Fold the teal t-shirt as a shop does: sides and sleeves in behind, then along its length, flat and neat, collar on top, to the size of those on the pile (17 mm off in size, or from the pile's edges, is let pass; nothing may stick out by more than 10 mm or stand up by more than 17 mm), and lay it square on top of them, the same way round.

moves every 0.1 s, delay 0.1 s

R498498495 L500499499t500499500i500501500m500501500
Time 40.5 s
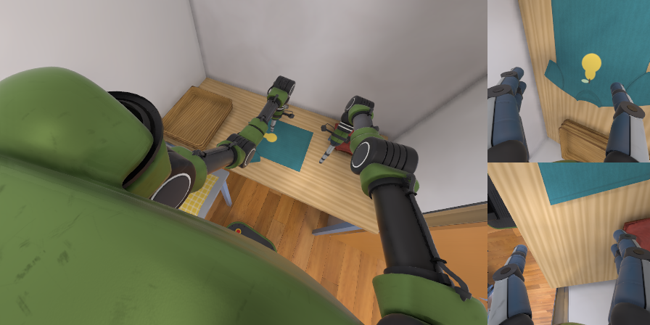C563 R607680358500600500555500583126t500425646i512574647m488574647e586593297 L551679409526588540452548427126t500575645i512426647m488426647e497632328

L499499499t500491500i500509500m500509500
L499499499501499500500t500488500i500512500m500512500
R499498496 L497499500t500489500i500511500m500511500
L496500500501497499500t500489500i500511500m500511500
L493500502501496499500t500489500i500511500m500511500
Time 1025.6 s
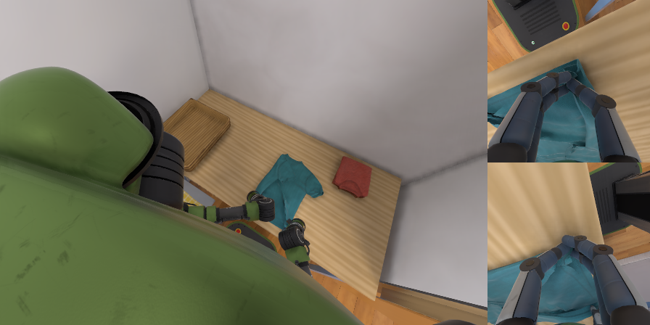C563 R558728270497600502423499436000t500495645i512499644m488506648e562648176 L515725300499600501452499588000t500505647i512495647m488495647e440654273

hold
L500501499
hold
hold
L499501499499501499500
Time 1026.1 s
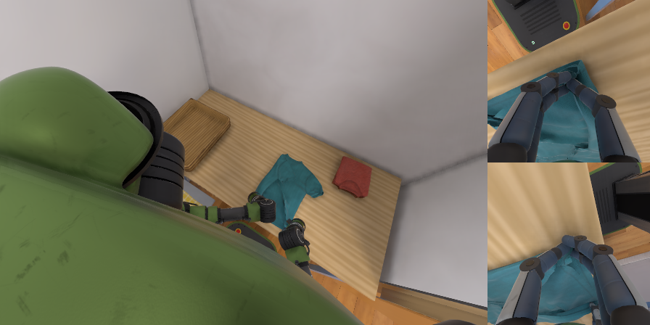C563 R558728270497600502423499436000t500495645i512499644m488506648e562648176 L516727299499600501453499588000t500505647i512495647m488495647e440655273

L498501498
L497501497
L496501496
hold
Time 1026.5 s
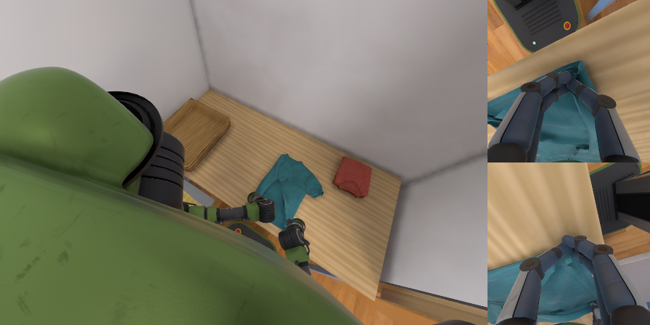C563 R558728270497600502423499436000t500495645i512499644m488506648e562648176 L515727299500600500453500588000t500505647i512495647m488495647e440654273

L498501498
hold
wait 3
L499499498t500474485m500519490
L500499497t500485490i500510494m500510493
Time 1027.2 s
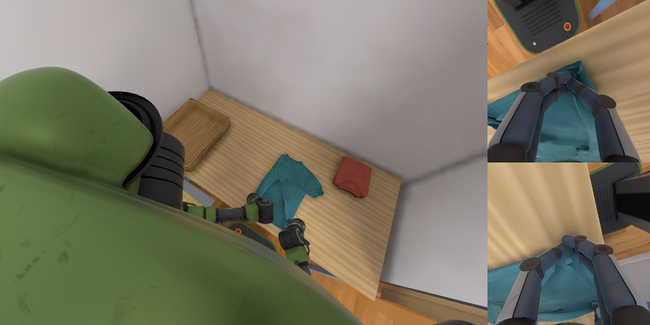C563 R558728270497600502423499436000t500495645i512499644m488506648e562648176 L515727298500600500453500588000t500505647i512495647m488495647e439654274

L500498496501500499500t500506497i500492498m500492498
L501498496501500498500t500518499i500481499m500485499
L501498496501500497500t500522500i500479500m500479500
L502499496501500497500t500518501i500484501m500483501
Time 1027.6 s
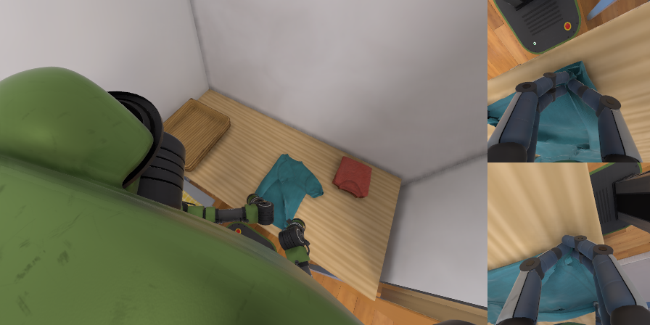C563 R558728270497600502423499436000t500495645i512499644m488506648e562648176 L515727297501600501453500588005t500511644i512489645m488489645e438654274

L501498496t500508500i500493501m500491501
L501497497501499498500
L501496497502500498500
L501495497502500497500
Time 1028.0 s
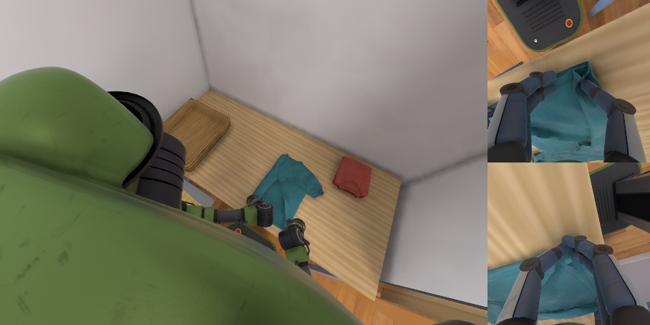C563 R558728270497600502423499436000t500495645i512499644m488506648e562648176 L515726296504600502453500588037t500527645i512473646m488473647e437654275

L501493497502500497500m500501500
L500491498501500497500
L500488499501500497500
L500485500
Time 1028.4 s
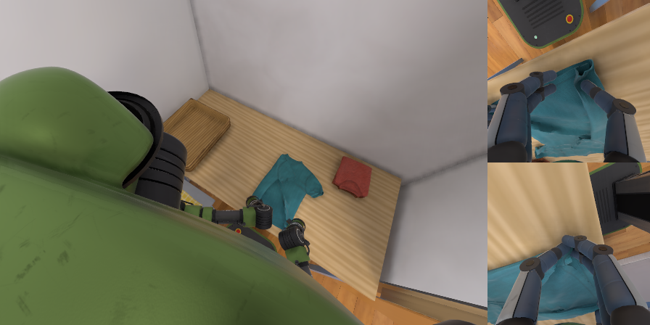C563 R558728270497600502423499436000t500495645i512499644m488506648e562648176 L516724295507600504453500588037t500527645i512473647m488474647e435653276

L499483500
L499482500
L500486501
L502492503
